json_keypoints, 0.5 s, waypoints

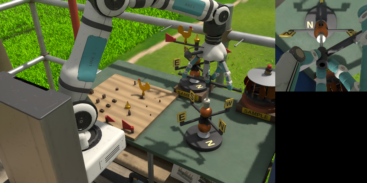R 537 -245 314, 0 1 -100, 100 1 0, 14, tips 0 -14 147, 89 -29 145, 10 13 146, -8 12 146, -90 -29 145. Base. Camera -421 -590 901, 68 49 -54, 56 -83 -5
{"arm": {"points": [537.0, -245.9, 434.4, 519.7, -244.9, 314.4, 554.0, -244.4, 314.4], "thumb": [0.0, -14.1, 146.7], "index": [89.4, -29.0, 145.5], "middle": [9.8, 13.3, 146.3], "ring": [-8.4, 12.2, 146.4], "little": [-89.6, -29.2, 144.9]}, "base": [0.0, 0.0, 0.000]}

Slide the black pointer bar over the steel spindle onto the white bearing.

{"arm": {"points": [537.4, -246.4, 424.3, 526.9, -245.3, 304.3, 547.3, -244.9, 304.2], "thumb": [0.0, 0.3, 138.5], "index": [89.3, -28.9, 145.5], "middle": [5.0, 1.6, 140.1], "ring": [-3.6, 3.4, 141.3], "little": [-89.4, -29.0, 145.0]}, "base": [0.0, 0.5, 0.000]}
